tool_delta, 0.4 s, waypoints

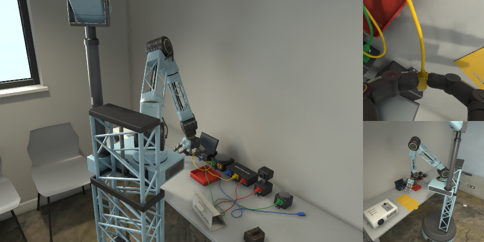R 100 909 1645, 15 92 37, -98 10 16, 9, tips 0 -19 156, 30 127 155, 0 14 160, -30 126 155. Base. Camera 1794, 1 38 93, 100 -2 0

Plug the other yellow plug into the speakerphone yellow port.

R575434476505504556491t500518490m500470479r500500500 B500500500
